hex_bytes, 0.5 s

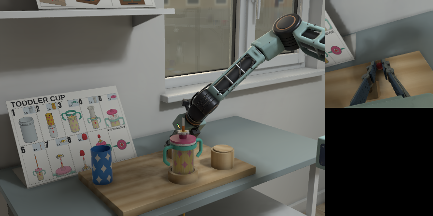R 29 508 1371, -39 73 56, 82 0 58, 21. Camera 1362, 0 25 97, 100 2 0

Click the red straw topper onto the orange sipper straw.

87A7FF77E800800800E73
